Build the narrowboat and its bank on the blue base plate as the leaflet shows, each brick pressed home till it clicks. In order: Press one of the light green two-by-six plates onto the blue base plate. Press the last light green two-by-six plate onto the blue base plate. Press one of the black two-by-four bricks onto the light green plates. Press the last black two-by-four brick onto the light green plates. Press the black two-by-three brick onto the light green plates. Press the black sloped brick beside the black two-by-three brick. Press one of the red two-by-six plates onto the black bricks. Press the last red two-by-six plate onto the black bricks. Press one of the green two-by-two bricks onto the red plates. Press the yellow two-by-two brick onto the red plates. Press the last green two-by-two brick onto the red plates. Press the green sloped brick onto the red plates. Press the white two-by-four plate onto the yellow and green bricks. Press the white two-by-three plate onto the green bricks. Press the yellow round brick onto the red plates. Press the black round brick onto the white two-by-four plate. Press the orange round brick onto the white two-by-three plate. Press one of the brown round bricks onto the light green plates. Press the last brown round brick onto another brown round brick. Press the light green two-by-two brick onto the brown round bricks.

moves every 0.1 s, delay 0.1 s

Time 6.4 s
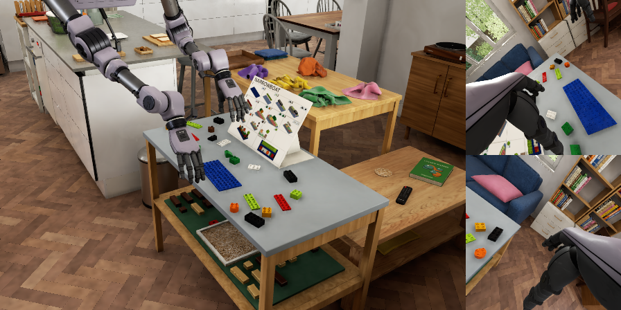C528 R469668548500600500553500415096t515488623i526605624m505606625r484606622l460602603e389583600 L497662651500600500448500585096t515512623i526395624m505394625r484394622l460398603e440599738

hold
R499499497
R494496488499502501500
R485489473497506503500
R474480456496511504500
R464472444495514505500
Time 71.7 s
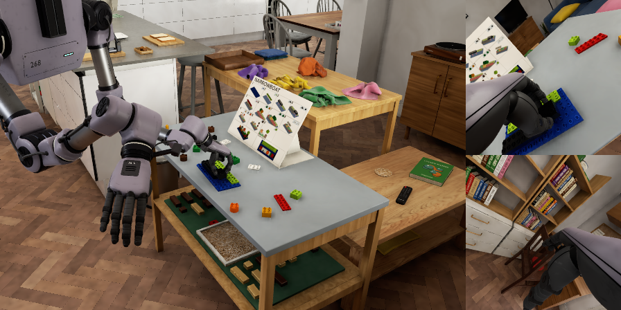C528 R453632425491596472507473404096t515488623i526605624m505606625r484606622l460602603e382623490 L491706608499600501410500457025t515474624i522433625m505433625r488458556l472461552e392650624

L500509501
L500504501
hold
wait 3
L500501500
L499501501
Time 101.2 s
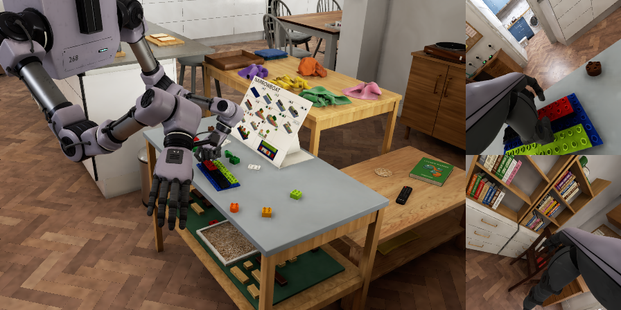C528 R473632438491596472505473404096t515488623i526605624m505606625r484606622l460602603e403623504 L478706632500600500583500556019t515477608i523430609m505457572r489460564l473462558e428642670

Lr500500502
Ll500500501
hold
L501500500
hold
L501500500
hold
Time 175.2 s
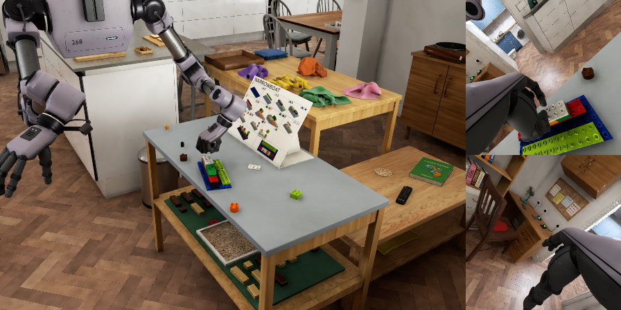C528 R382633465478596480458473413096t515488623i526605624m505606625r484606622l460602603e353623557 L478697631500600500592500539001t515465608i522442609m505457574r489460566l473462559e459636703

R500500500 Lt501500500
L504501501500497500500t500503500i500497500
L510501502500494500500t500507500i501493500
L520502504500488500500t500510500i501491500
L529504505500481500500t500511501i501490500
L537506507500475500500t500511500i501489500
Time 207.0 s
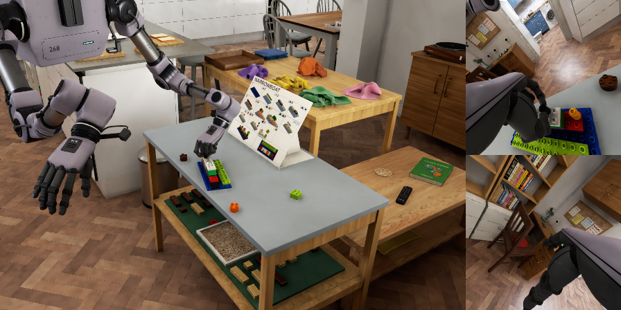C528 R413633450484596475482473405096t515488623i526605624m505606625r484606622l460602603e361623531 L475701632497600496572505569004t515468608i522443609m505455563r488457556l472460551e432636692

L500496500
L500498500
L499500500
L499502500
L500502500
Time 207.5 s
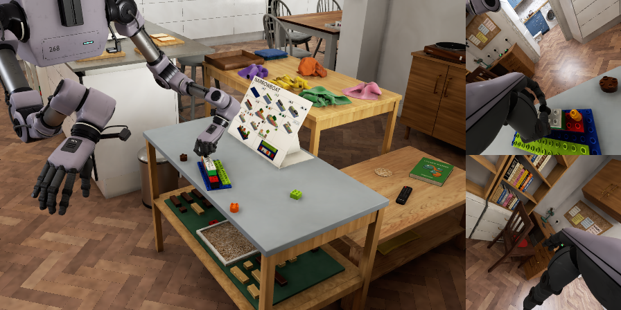C528 R413632450484596475482473405096t515488623i526605624m505606625r484606622l460602603e361623531 L475700632496600496572505569004t515468608i522443609m505455563r488457556l472460551e432636692

L501502500
L500504500
L500504500
L499503500
L499503500
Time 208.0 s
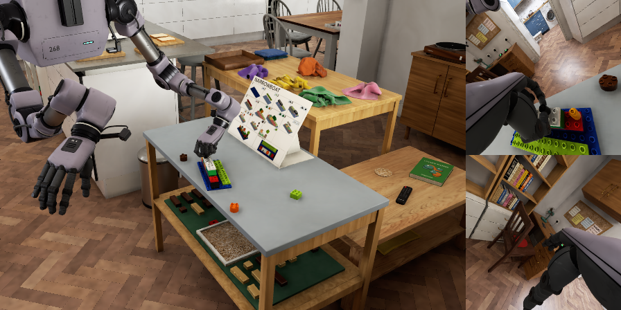C528 R413632450484596475482473405096t515488623i526605624m505606625r484606622l460602603e361623531 L475701632497600496572505569004t515468608i522443609m505455563r488457556l472460551e432636692

hold
hold
L500499500
L500495500
hold
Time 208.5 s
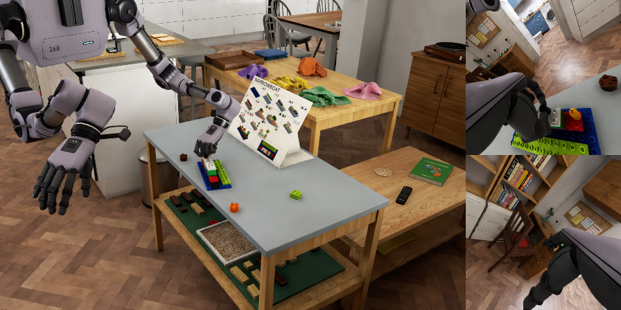C528 R413633450484596475482473405096t515488623i526605624m505606625r484606622l460602603e361623531 L475700632496600496572505569004t515468608i522443609m505455563r488457556l472460551e432636692

hold
L499501500
hold
L500502500
L500503500
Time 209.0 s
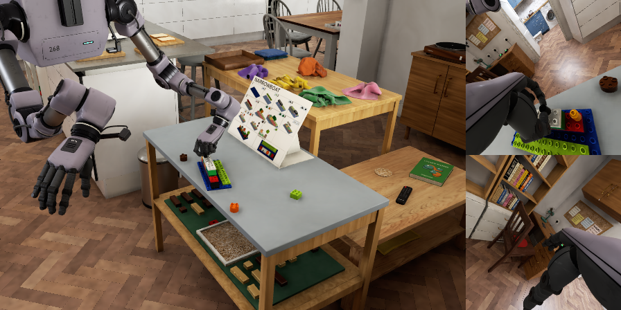C528 R413632450484596475482473405096t515488623i526605624m505606625r484606622l460602603e361623531 L475701632496600496572505569004t515468608i522443609m505455563r488457556l472460551e432636692

L500503500
L500504500
hold
hold
hold
L500503500t503491497i499510493
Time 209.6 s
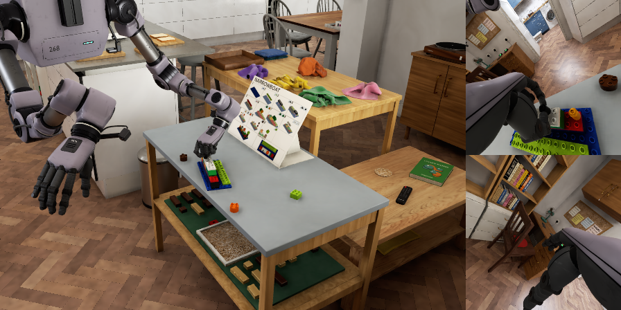C528 R413632449484596475482473405096t515488623i526605624m505606625r484606622l460602603e361623531 L475702632497600496572505569004t515467608i522443609m505455563r488457556l472460551e432636691

L500504500
L500505500
L500506501
hold
hold
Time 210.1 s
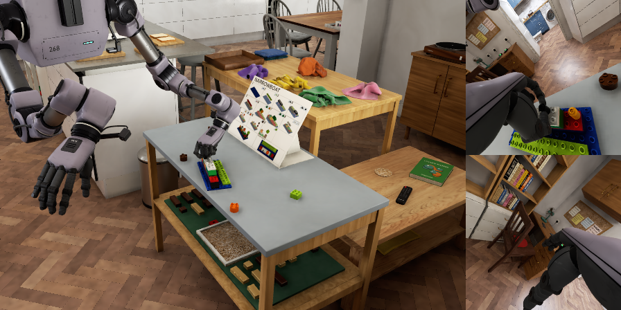C528 R413632449484596475482473405096t515488623i526605624m505606625r484606622l460602603e361623531 L475703632497600496572505569004t516468608i522442608m505455563r488457556l472460551e432637691

hold
L499503501502500498500t501496499i499506498
L499501500503500496500t500501500i500501500
L499500500503500497500i500499500
L499499500
L500495500t501500500i500498500
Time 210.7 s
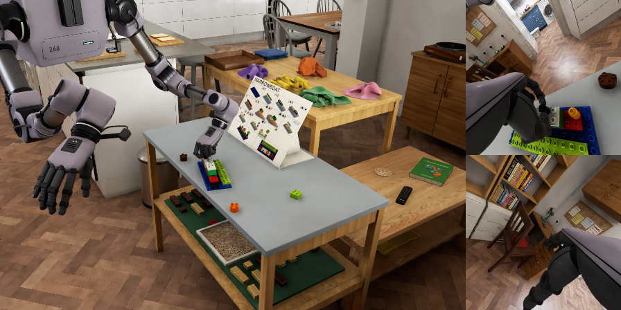C528 R413633450484596475482473405096t515488623i526605624m505606625r484606622l460602603e361623531 L475703632500600500572500569006t515469608i522442608m505455563r488457556l472460551e430638690

L500490500t500501500
L500484500t500505500i500495500m500500501
L500481500t500509500i501491501m500501505r500502504l500501504
L500484500t500509501i501488501m500502507r500501505
L500490500t500509500i501488501m500501507r500501505l500501504
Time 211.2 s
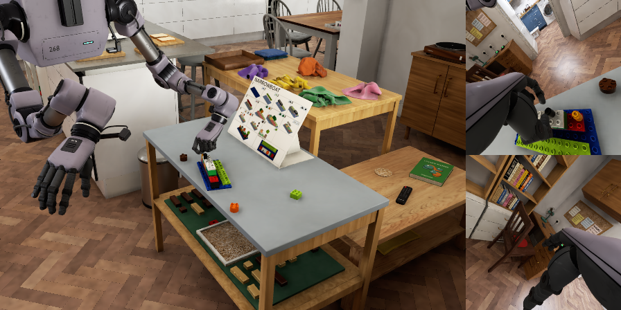C528 R413632450484596475482473405096t515488623i526605624m505606625r484606622l460602603e361623531 L475695632501600500572499569016t516476608i523434609m505456566r488458558l472461553e432635695

L500495500t500506500m500500506r500501505l500501504
Lr500501504l500501504
Lm500500503r500501504l500501504
hold
hold
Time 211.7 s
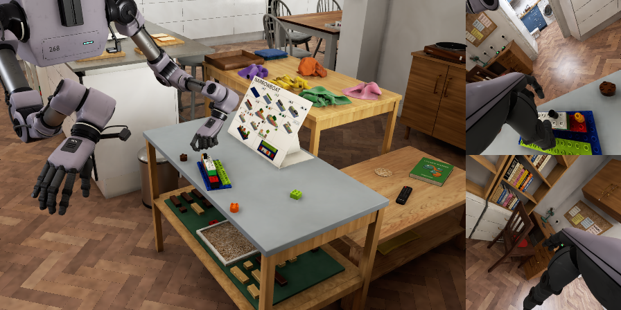C528 R413632450484596475482473405096t515488623i526605624m505606625r484606622l460602603e361623531 L475694632500600500572500569028t516483608i524424609m505457574r489460565l473462559e433634696

Lt500502504i500496506m500500504
Lt500509512i501487514m500498521
Lt499519515i502478514m500477542
Lt500525510i502480508m500445544
Li501486501m500447527
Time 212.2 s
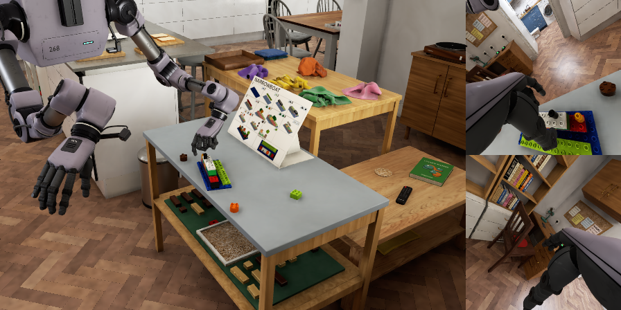C528 R413632450484596475482473405096t515488623i526605624m505606625r484606622l460602603e361623531 L475694632500600500572500569071t515503624i525400625m505433619r489460566l473462560e433634695

Lm500465508
Lt500503499m500483499
hold
hold
L502500493500496500500t500493501i499505501m500504500
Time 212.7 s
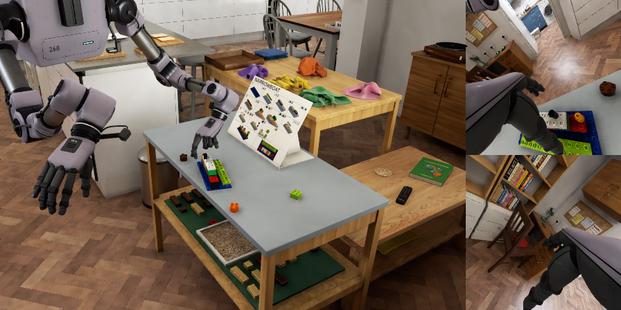C528 R413632450484596475482473405096t515488623i526605624m505606625r484606622l460602603e361623531 L475694632500600500572500569096t515512623i526395625m505394625r489460566l473462560e433634695

L506500485500491500500t500489501i499508501m500508500
L511501472500486500500t500487501i499510500m500511500
L516502461500480500500t500489500i499510500m500511500
L519502452500475500500t500489500i499510500m500510500
L521502448500473500500t500494500i499510500m500510500
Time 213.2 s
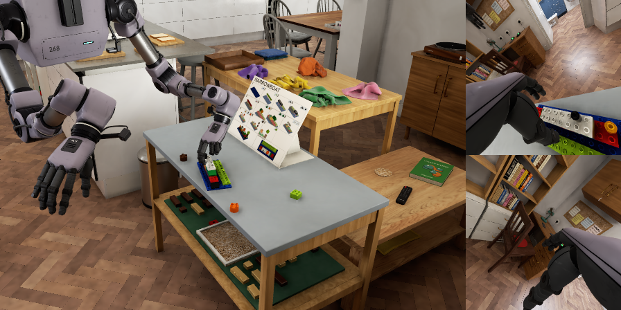C528 R413632450484596475482473405096t515488623i526605624m505606625r484606622l460602603e361623531 L482694615500600500547500588070t515494624i524410626m505409625r489460566l473462560e432640681

L522502446499472499500t500494500i500504500m500505500
L522502446500471499500i500504500m500505500
L522503445500471499500t500498500i500501500m500501500
L521502446500472499500t500493500i500504500m500503500r500500499l500500499
L521502447500471499500t500499500i500502500r500501500l500500499
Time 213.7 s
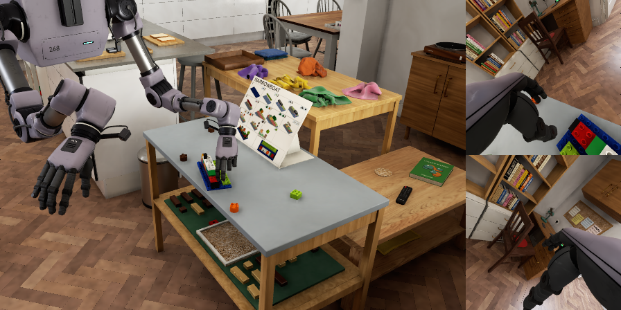C528 R413632449484596475482473405096t515488623i526605624m505606625r484606622l460602603e361623531 L494696585499600500495500600056t515488624i524417625m505416625r489460566l473462560e429644653

L521504449500472498500t500495500i500503500m500503500r500500499
L518508455500476498500t500502500i500500499m500501500r500500501l500500501
L514511464500481499500i500499500l500500501
L509512479500489499500i500499500
L504511491500495499500
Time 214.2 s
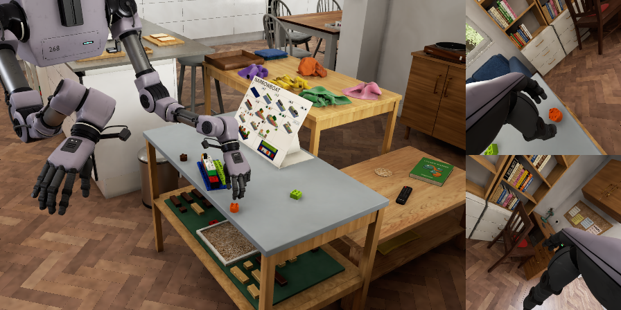C528 R413632449484596475482473405096t515488623i526605624m505606625r484606622l460602603e361623531 L503700564499600500457500590054t515487624i524418625m505418625r489460566l473462560e429639631

L501508497500498499500
hold
hold
hold
L500509501t500498500i500502500m500502500
L501517501t500495500i500505500m500505500
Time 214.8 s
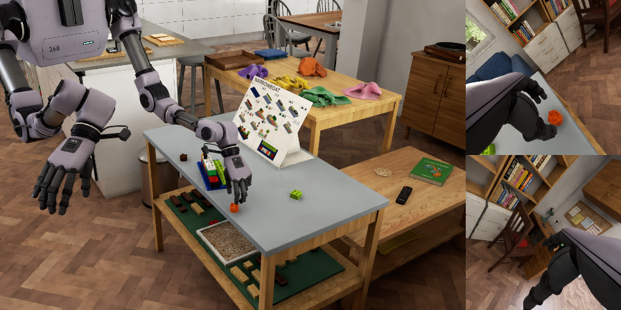C528 R413632450484596475482473405096t515488623i526605624m505606625r484606622l460602603e361623531 L503703563500600500456500590054t515487624i524418625m505418625r489460567l473462560e429638630

L501521501t500491500i499508500m500508500
L501520500t500489500i499510500m500510500
L500515500t500489500i499511500m500511500
L500508500t500490500i499511500m500511500
L500503500
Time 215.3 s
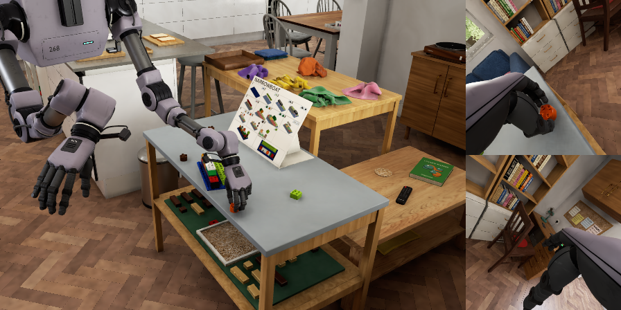C528 R413632449484596475482473405096t515488623i526605624m505606625r484606622l460602603e361623531 L503712563500600500456500590028t515475624i522431625m505432625r489460567l473462560e432636628

Lt501491497i500503498m500503498r500500498l500500499
Lt502478493i499508497m500507496r500500497l500500497
Lt503470488i499512495m500511494r500500497
Lt503473490i499513496r500500497l500500497
Lt503471489i499516495m500514494r500500497l500500498
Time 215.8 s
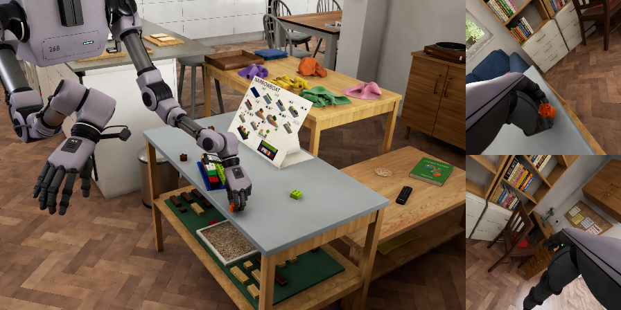C528 R413633450484596475482473405096t515488623i526605624m505606625r484606622l460602603e361623531 L503713564500600500456500590024t515472624i522433625m505433625r489460563l473462557e432636628

Lt503472490r500500497l500500498
Lr500500497l500500498
hold
Lt503472489m500514495r500499497l500499498
hold
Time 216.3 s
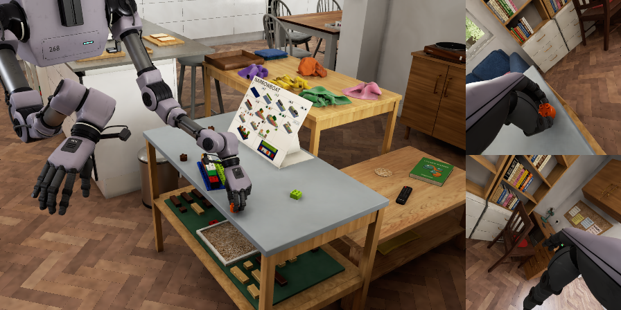C528 R413632449484596475482473405096t515488623i526605624m505606625r484606622l460602603e361623531 L503713563500600500456500590024t515472624i522433625m505433624r489460559l473462554e432636628

hold
L499493501r500499499l500499498
L498485505500503500500
L494479517500511500500
L489478531500519500500m500515494r500499499l500499499
